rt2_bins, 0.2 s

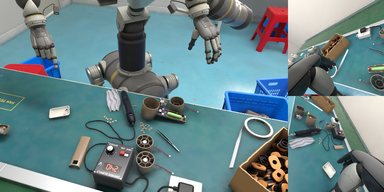R 317 -457 919, -7 0 -100, 100 0 -7, 60, tips 13 -10 103, 13 87 104, 5 36 63, -9 33 58, -18 32 52. L 596 -35 967, 0 0 -100, -100 0 0, 81, tips 13 10 103, 18 -89 104, 3 -90 105, -11 -90 102, -24 -88 86. Camera 1040 -505 1316, -65 38 -65, 50 87 2

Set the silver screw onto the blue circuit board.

0 144 122 112 116 125 117 86 128 130 128 128 126 128 128 128 128 128 128 128 128 128 128 128 128 128 128 128 128 0 128 128 128 128 128 128 128 128 128 128 128 128 128 128 128
